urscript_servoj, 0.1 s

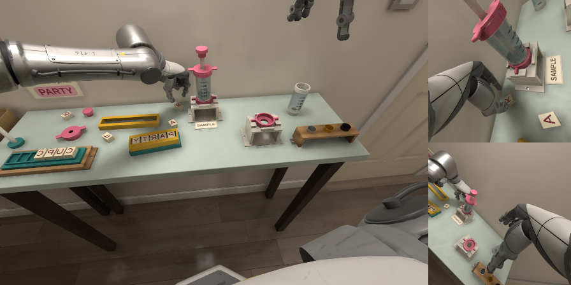R joints 20 121 12 110 -66 74 -150, 439 -353 337, 0 0 -100, 100 0 0, 104, tips 9 -10 133, 25 112 135, 7 113 135, -11 113 131. L joints 98 30 -92 88 82 -40 19, 707 -111 59, 13 7 -99, -44 90 0, 20, tips 14 -26 134, 17 -76 135, 7 -47 80, -11 -44 71. Torso joints 611. Base. Camera 129 -31 448, 62 -23 -75, -35 -94 0
servoj([0.3417, 2.1190, 0.2163, 1.9222, -1.1602, 1.2923, -2.6103]) # right
rq_move(0) # right
set_thumb([0.009, -0.010, 0.133]) # right
set_index([0.025, 0.112, 0.135]) # right
set_middle([0.007, 0.113, 0.135]) # right
set_ring([-0.011, 0.113, 0.131]) # right
servoj([1.7106, 0.5315, -1.5998, 1.5441, 1.4286, -0.6953, 0.3392]) # left
rq_move(207) # left
set_thumb([0.014, -0.026, 0.134]) # left
set_index([0.017, -0.076, 0.135]) # left
set_middle([0.007, -0.047, 0.080]) # left
set_ring([-0.011, -0.044, 0.071]) # left
set_torso([0.611])
set_base([0.000, 0.000, 0.0000])

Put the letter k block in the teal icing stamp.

servoj([0.3421, 2.1178, 0.2158, 1.9221, -1.1610, 1.2927, -2.6106]) # right
servoj([1.7091, 0.5347, -1.6022, 1.5494, 1.4171, -0.6918, 0.3455]) # left
rq_move(206) # left
set_thumb([0.014, -0.025, 0.134]) # left
set_index([0.016, -0.076, 0.135]) # left
set_middle([0.007, -0.047, 0.081]) # left
set_base([0.000, 0.000, -0.0002])
